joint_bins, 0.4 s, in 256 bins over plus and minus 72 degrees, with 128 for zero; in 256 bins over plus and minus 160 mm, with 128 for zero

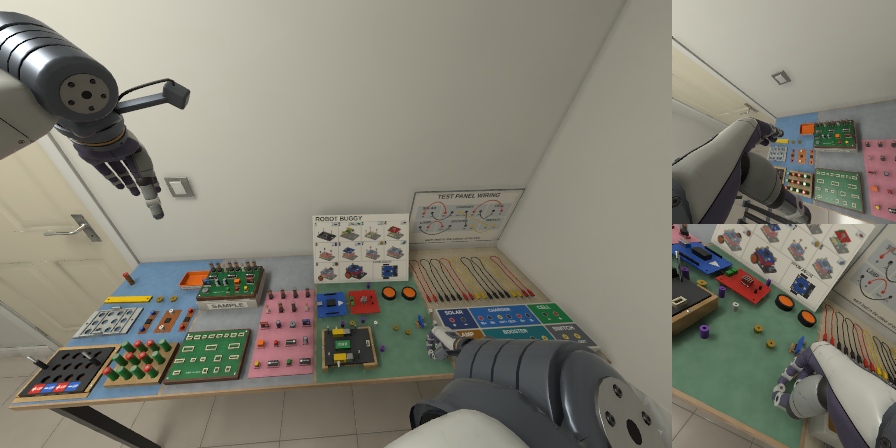R joints -55 30 28 106 37 -26 25, 217 -516 35, 8 12 -99, 84 -55 0, 1, tips 15 36 125, 16 60 125, 6 44 69, -10 40 62, -21 40 55. L joints 107 12 -74 78 68 -96 61, 613 -8 589, 0 0 -100, -100 0 0, 96, tips 15 12 123, 21 -106 124, 4 -106 125, -13 -107 122, -28 -104 102. Torso joints 859. Base. Camera 120 -54 788, 65 -50 -57, -61 -80 0

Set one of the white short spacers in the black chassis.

147 119 124 144 107 101 137 1 128 128 128 128 128 128 128 128 127 128 128 127 128 128 128 128 128 128 128 128 128 128 255 128 128 128 128 128 128 128 128 128 128 128 128 128 128 128 128 128 128 128
